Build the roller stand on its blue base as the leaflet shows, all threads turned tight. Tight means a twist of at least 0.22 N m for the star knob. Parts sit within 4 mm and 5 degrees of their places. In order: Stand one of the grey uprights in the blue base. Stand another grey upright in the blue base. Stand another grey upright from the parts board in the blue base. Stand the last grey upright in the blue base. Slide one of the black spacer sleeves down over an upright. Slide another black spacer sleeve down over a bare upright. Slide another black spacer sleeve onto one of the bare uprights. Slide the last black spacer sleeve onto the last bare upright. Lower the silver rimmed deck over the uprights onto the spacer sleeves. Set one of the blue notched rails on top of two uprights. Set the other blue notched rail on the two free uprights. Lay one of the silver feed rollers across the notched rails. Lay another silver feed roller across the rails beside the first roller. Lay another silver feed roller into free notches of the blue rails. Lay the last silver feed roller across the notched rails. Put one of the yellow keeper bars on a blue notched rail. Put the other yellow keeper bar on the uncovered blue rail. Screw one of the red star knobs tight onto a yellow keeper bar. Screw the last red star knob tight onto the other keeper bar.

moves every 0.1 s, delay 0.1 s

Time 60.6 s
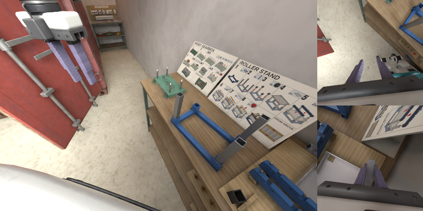C545 R663614293483597515567500574025e632540220 L437549326500600500596500473050e381515287 E515545

R466501491499470500500
R466500490499471500500
R467499490499471500500
R467499490500471500500
R468499490500471500500
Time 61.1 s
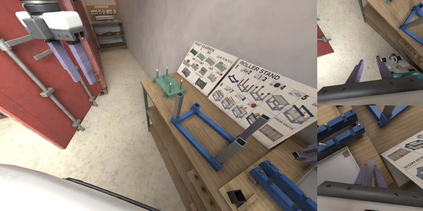C545 R644615287478597503517500599025e632540215 L437549326500600500596500473050e381515288 E515545

R469500490499471500500
R471501492499472500500
R478504494500477500500
R487508496500484500500e500497502
R495515498500492500500e499501503
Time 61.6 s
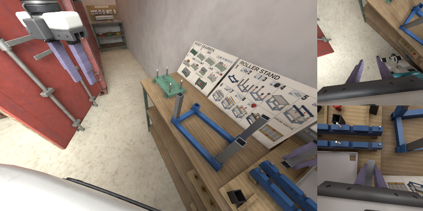C545 R628617282479597491462500593025e632540215 L437549326500600500596500473050e381515287 E515545

R499520500e500503503
R500521500e499504500
R501515501
R500509500
R500505500
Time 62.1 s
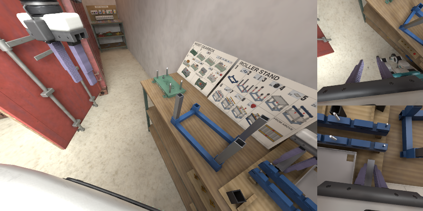C545 R627627282479597490458500591025e632543217 L437550326500600500596500473050e381515287 E515545

hold
hold
hold
R500500499500500500517
hold
hold
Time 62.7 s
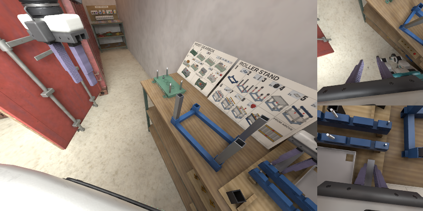C545 R627628282480597491458500591025e632544216 L437550326500600500596500473050e381515287 E515545

hold
hold
hold
R501500501501500498500
R503500502502500495500
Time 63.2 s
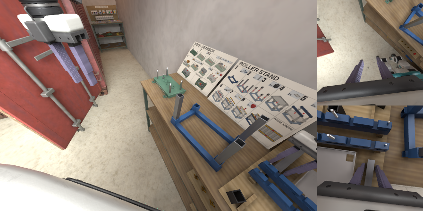C545 R627628282480597491458500591042e632544216 L437550326500600500596500473050e381515287 E515545

R507500503504500490500
R511500505507500485500
R514499506510500480500
R515499507511499477500
R516499507511499476500
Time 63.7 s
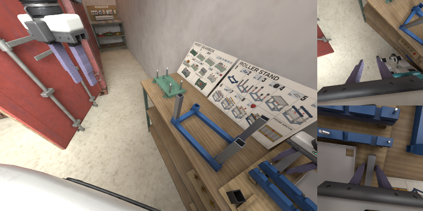C545 R632628285507600503458500591042e632542211 L437550326500600500596500473050e381515287 E515545

R517499507511500475500
R516499507511500477500
R513499506510500480500
R510498505507500485500
R506499504504500491500
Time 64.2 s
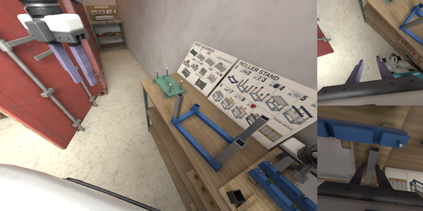C545 R640627288546586521458500591042e632543207 L437550326500600500596500473050e381515287 E515545

R504499502502500495500
R502500501501500497500
R501500500501500498500
R500500500
hold
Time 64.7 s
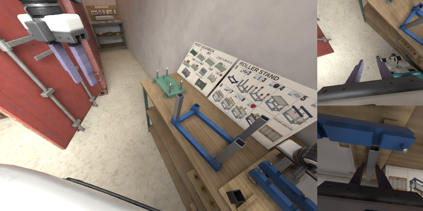C545 R641627289553582524458500591042e632544208 L437550326500600500596500473050e381515287 E515545

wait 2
R500500500500500501500
hold
R500500500500500501460
R500501500500500500460
R500500500500500500460
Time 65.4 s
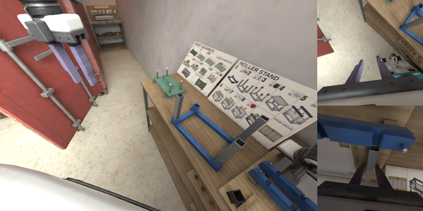C545 R641627289551582524458500591042e632544208 L437550326500600500596500473050e381515287 E515545

R499500499500500500466
hold
R500500500
R500499500
R500492500
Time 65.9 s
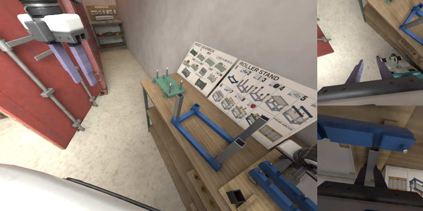C545 R641627289552582524458500591025e632544208 L437550326500600500596500473050e381515287 E515545

R500483500500501501500
R500474501501503503500
R497468502501506506500
R494461506502509510500
R492457510504513513500
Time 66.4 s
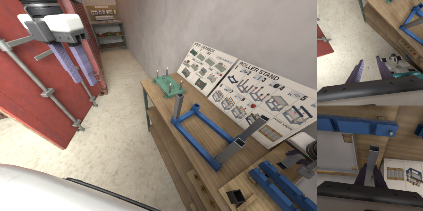C545 R640616289547586522464496593025e632542205 L437550326500600500596500473050e381515287 E515545

R487453517505516516500
R482451522506518519500
R477454527507518520500e499489523 Le501500500
R473460530507518520500e498488525
R470466532508518520500
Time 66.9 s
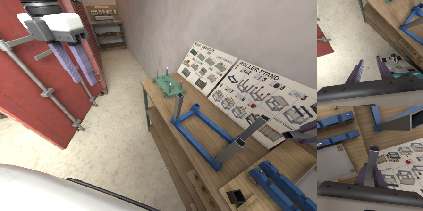C545 R631590300521596520500480598025e633536213 L437550326500600500596500473050e381515287 E515545

R467472534508518520500
R463478537509517521500
R459483540510517521500
R456488542510516521500
R453492543510515521500
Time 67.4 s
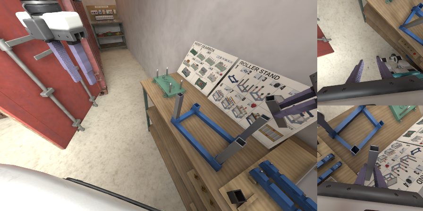C545 R610578320490594533541474587025e631534226 L437549326500600500596500473050e381514287 E515545

R451497543510514521500
R450500543510513520500e495508517
R450503542509512520500
R450506541509510519500
R451508540508509518500
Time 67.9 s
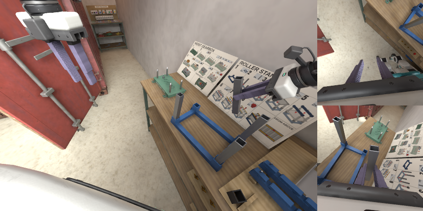C545 R584578344467578553570483569025e627538236 L437549326500600500596500473050e381515287 E515545

R452509539508509517500
R455510535507508515500
R461511529506506512500
R473509520504504508500
R484507512503502505500
